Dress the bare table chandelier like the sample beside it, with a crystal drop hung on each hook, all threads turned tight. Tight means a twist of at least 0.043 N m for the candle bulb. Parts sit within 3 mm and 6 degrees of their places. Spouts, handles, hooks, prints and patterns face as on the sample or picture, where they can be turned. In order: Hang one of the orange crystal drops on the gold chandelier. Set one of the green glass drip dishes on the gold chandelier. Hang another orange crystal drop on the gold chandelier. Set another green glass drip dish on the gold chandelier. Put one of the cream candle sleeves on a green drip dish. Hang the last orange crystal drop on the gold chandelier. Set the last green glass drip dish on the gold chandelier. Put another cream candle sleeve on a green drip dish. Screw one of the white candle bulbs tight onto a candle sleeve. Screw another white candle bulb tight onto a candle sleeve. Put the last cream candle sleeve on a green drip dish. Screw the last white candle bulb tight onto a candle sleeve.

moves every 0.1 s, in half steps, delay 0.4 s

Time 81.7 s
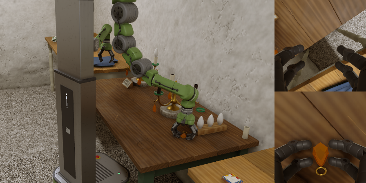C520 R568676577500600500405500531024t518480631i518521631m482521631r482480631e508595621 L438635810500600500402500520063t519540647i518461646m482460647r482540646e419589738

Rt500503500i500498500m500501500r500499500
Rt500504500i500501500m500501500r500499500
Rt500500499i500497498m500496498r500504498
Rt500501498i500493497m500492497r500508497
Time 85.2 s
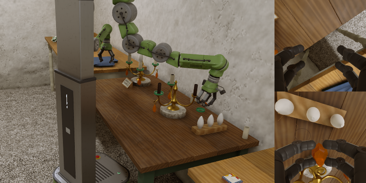C520 R601642613480598509433493426010t518485629i518512629m482514630r482485630e541570626 L438635810500600500402500520063t519540647i518461646m482460647r482540646e419589738

R491512516502496499500
hold
hold
R499502498501500498500
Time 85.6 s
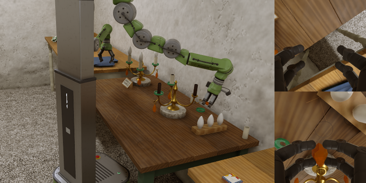C520 R607649629477597511455499411010t518485629i518512629m482514630r482485630e547569632 L438635811500600500402500520063t519540647i518461646m482460647r482540646e419589738

hold
hold
hold
R498500499t500502500
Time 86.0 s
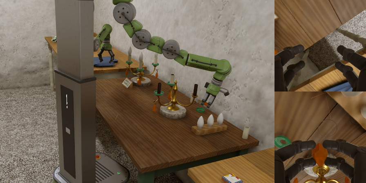C520 R607650630477597511455500411010t518485629i518512629m482514630r482485630e547570632 L438635810500600500402500520063t519540647i518461646m482460647r482540646e419589738

R498500499
R496500499
hold
Rt500502499
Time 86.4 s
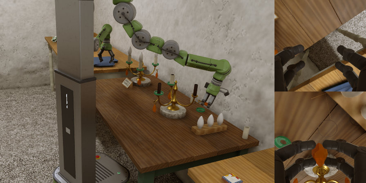C520 R607650630478597511455500411011t518485630i518512630m482514630r482485630e547570632 L438635810500600500402500520063t519540647i518461646m482460647r482540646e419589738

hold
hold
Rt500493502i500502499m500495497r500506497
Rt500491505i500504503m500495498
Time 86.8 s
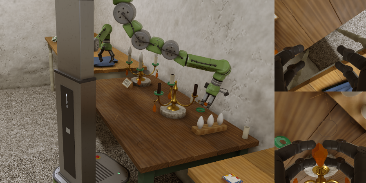C520 R606650630478597511455500411011t518485630i518512630m482514630r482485630e546570632 L438635810500600500402500520063t519540647i518461646m482460647r482540646e419589738

Rt500491504i500505502
Rt500491504i500505502
Rt500495502i500505502
Rt500498502i500505502m500496498r500504498
Ri500505502
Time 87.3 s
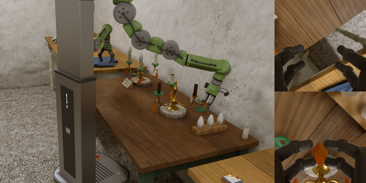C520 R606650630478597511455500411022t518477634i518515631m482515630r482485630e547570632 L438635810500600500402500520063t519540647i518461646m482460647r482540646e419589738

hold
hold
R495502503
R493508504
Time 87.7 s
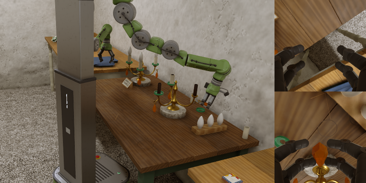C520 R606650630478597511455500411032t518473637i518521633m482515630r482484630e547570632 L438635810500600500402500520063t519540647i518461646m482460647r482540646e419589738

R491514504
R491516504
R491520502
R494522498
R492520500
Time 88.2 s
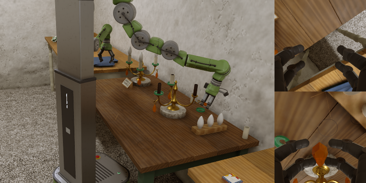C520 R606651630477597511455500411034t518473637i518523634m482515630r482484630e546571632 L438635810500600500402500520063t519540647i518461646m482460647r482540646e419589738

R489518503
R486516506
R483512508
R483510508t500501499i500505501
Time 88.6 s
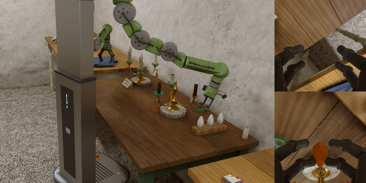C520 R604656631477597511455500411034t518473637i518523634m482515630r482484630e545573632 L438635811500600500402500520063t519540647i518461646m482460647r482540646e419589738

R484506506
R484504506
R484504506i500503501
R486502504i500501501
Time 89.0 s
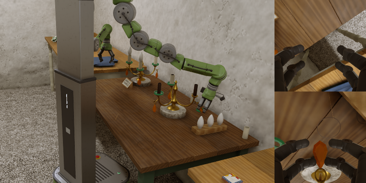C520 R601659632478597511455500411034t518473637i518524634m482514630r482485630e542576633 L438635811500600500402500520063t519540647i518461646m482460647r482540646e419589738

R488500505
R490500506i500500502
Ri500500501
Rt500499500i500498501
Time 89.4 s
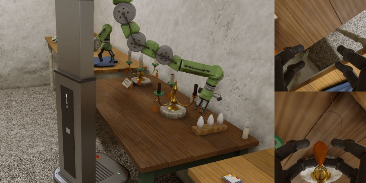C520 R598660634478597511455500411038t518474636i518528635m482511628r482488628e538579634 L438635810500600500402500520063t519540647i518461646m482460647r482540646e419589738

Ri500498501
R496500499i500498501
R494500500i500498501
R493500502502500501500t500500501i500498501
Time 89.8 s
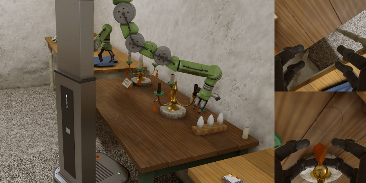C520 R597660635478597511455500411038t518474636i518528637m482511628r482488628e537579635 L438635811500600500402500520063t519540647i518461646m482460647r482540646e419589738

hold
Ri500500501
hold
Ri500501501
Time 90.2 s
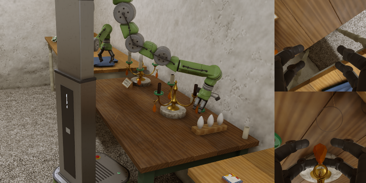C520 R596660635478597511455500411037t518473636i518526638m482511628r482488628e536580635 L438635810500600500402500520063t519540647i518461646m482460647r482540646e419589738

Ri500501501
Rt500498501i500502502m500501501r500499501
Rt500490506i500510505m500511510r500489510
Rt500477511i500523509m500533520r500467520
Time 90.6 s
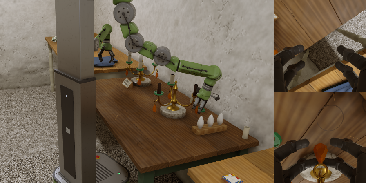C520 R596660635477597512455501411037t518473637i518526640m482511628r482488628e536580635 L438635811500600500402500520063t519540647i518461646m482460647r482540646e419589738

Rt500463509i500535507m500551518r500449518
Rt500466504i500533503m500547509r500453509
Rt500481500m500530500r500471500
Rt500489499i500514498m500517497r500484497
Rt500495499i500508498
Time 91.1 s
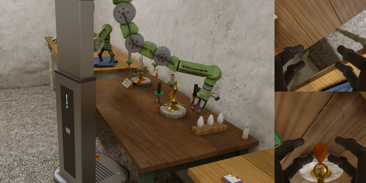C520 R596660635477597512455501411082t518450648i518548648m482540648r482459648e536580635 L438635810500600500402500520063t519540647i518461646m482460647r482540646e419589738

Rt500495499
R503498497t500506499i500498499m500498499r500502499
R520488487t500513500i500491500m500491500r500509500
R541470478i500488500m500489500r500511500
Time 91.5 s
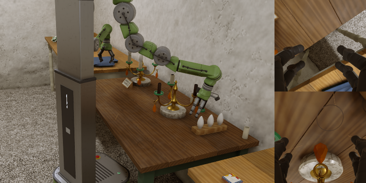C520 R596660635477597512455501411126t518427647i518572647m482573647r482428647e536580635 L438635810500600500402500520063t519540647i518461646m482460647r482540646e419589738

R559442473497502497500t500509500i500489500m500489500r500511500
R565418475495502495500t500506500i500489500m500490500r500511500
R561402488494504490500i500489500m500490500r500511500
R553406511493504490500t500504500i500489500m500489500r500511500
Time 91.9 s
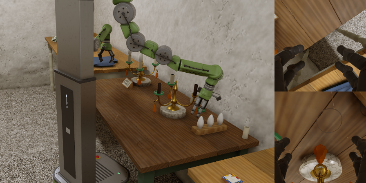C520 R602655632477597512455500411108t518439647i518563647m482564647r482436647e541576633 L438635811500600500402500520063t519540647i518461646m482460647r482540646e419589738

R539440552493504488500t500505500i500496500m500496500r500504500
R523484589493504488500t500507500i500496500m500496500r500504500
R501530602493504488500t500498500i500497500
R481560597493504488500t500501500i500490500m500491500r500509500
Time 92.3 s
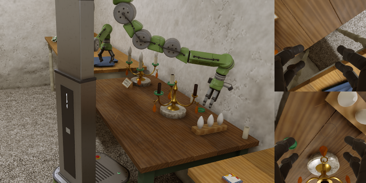C520 R616636632485599508452499412089t518445647i518550647m482552647r482449647e549565633 L438635810500600500402500520063t519540647i518461646m482460647r482540646e419589738

R467578588495504488500t500502500i500499500m500498500r500501500
R465584580497504489500t500503500i500499500m500499500r500502500
R469584566496504491500t500504500i500504500r500497500
R475578551498502493500
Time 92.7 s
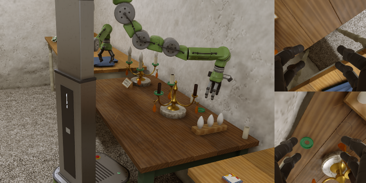C520 R616641651492600503450499413084t518447647i518546647m482548647r482453647e544571644 L438635811500600500402500520063t519540647i518461646m482460647r482540646e419589738

R486562529499500496500
R493542510
R498520499501500498500
hold
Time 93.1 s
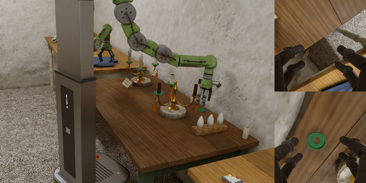C520 R610659665499600500448499415079t518451647i518547647m482547647r482453647e537581651 L438635811500600500402500520063t519540647i518461646m482460647r482540646e419589738

hold
hold
R498516499t500503500i500497500m500498500r500502500
R498530499t500505500i500496500m500496500r500504500
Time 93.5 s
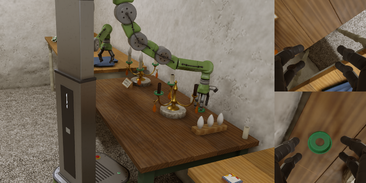C520 R610665667500600500448500415079t518452647i518548647m482547647r482452647e537583652 L438635810500600500402500520063t519540647i518461646m482460647r482540646e419589738

R498532499i500496500
R498526499t500503500i500496500m500496500r500504500
R498514499t500503500i500495500m500496500r500504500
R499504498t500504500m500495500r500504500
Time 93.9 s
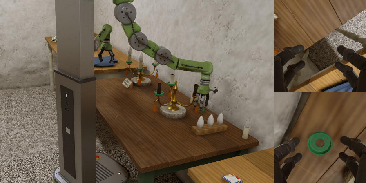C520 R609668667500600500448500415075t518454647i518546647m482546647r482454647e538583652 L438635811500600500402500520063t519540647i518461646m482460647r482540646e419589738

Rt500504500i500495500m500495500r500505500
Rt500505500i500495500m500495500
Rt500505500i500495500m500495500r500505500
Rt500505500i500495500m500495500r500505500
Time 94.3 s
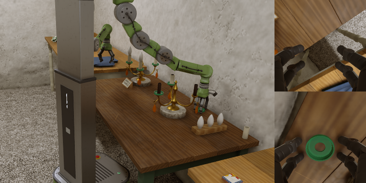C520 R610671667500600500448500415065t518460647i518540647m482540647r482458647e539582652 L438635811500600500402500520063t519540647i518461646m482460647r482540646e419589738

Rt500505500i500495500m500495500r500505500
Rt500506500i500495500m500494500r500505500
Rt500506500i500494500m500494500r500505500
Rt500506500i500494500m500494500r500505500
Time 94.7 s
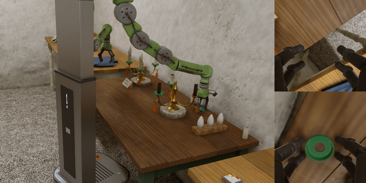C520 R610671667500600500448500415055t518465647i518536647m482536647r482462647e539583652 L438635811500600500402500520063t519540647i518461646m482460647r482540646e419589738

Rt500506500i500494500m500494500r500505500
Rt500501499i500499499m500499499r500506499
Rr500506499
Rt500503499i500498499m500498499r500501500
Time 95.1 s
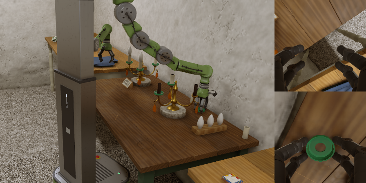C520 R609671667500600500448500415043t518471647i518530647m482531647r482466647e539583652 L438635811500600500402500520063t519540647i518461646m482460647r482540646e419589738

Rt500508499i500491499m500491499r500506499
Rt500512497i500484496m500484496r500512497
Rt500514496i500480495m500480495r500517496
Rt500514496
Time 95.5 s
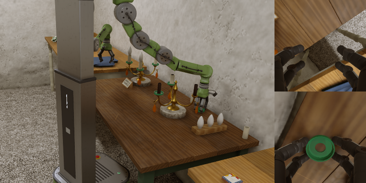C520 R609672667500600500448500415042t518472647i518530647m482531647r482470647e539583652 L438635811500600500402500520063t519540647i518461646m482460647r482540646e419589738

Ri500482495
hold
hold
hold
R501500498
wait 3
R498488499500502500500
R498472499500504500500
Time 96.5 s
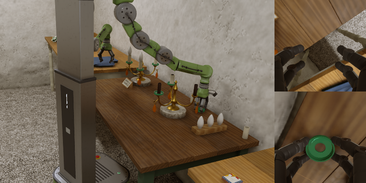C520 R610672667500600500448500415039t519473647i518528646m482528646r482471646e539582652 L438635811500600500402500520063t519540647i518461646m482460647r482540646e419589738

R497446497501510498500
R494420492500520500500
R493394490500534500500
R491376487500546500500
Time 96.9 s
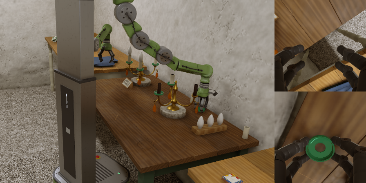C520 R610669667500600500447500415039t519473647i518528646m482528646r482471646e538583652 L438635811500600500402500520063t519540647i518461646m482460647r482540646e419589738

R486370482499556502500
R482370474499560502500
R476374466499562502500
R469380454501564502500
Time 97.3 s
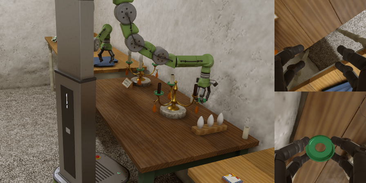C520 R608647665501600500428501430039t519473647i518528646m482528646r482471646e532582650 L438635811500600500402500520063t519540647i518461646m482460647r482540646e419589738

R459394437501562502500
R449414423499558502500
R441456413499550504500
R443496416499540504500
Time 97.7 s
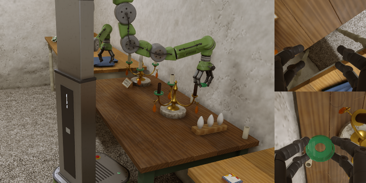C520 R604620658501600500405501469039t519473647i518528646m482528646r482471646e529576647 L438635811500600500402500520063t519540647i518461646m482460647r482540646e419589738

R462526444499526502500
R484538477499516502500
R497530495
hold
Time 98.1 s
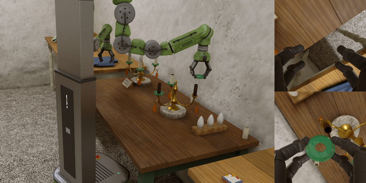C520 R592609641501600500400501506039t519473647i518528646m482528646r482471646e519573640 L438635810500600500402500520063t519540647i518461646m482460647r482540646e419589738

R498502499
hold
hold
Ri501482495m501483495r501517495
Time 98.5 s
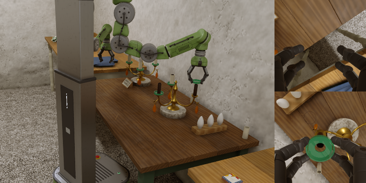C520 R590615638501600500401501513039t519473647i518528646m482528646r482471646e517577639 L438635811500600500402500520063t519540647i518461646m482460647r482540646e419589738

R499504498
R499510498
R499516498
R500518500e498504499
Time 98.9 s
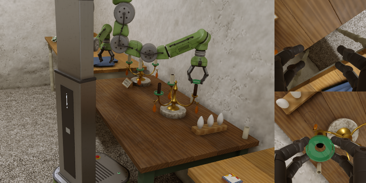C520 R590615638500600500401500513039t519473647i518528646m482528646r482471646e517577639 L438635810500600500402500520063t519540647i518461646m482460647r482540646e419589738

R500526500e496506501
R498540499
R498554499
R498562499
